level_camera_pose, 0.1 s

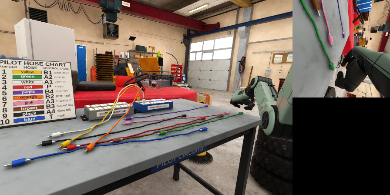R 629 210 913, 60 69 41, -54 -3 84, 11, tips 22 35 129, 23 77 131, 8 53 89, -13 48 80. Camera 1100, 1 18 98, 100 -4 0
R657553478560569541446497584011t500500500i500500500m500500500r500500500

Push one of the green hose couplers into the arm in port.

R655558477565562543447497585011
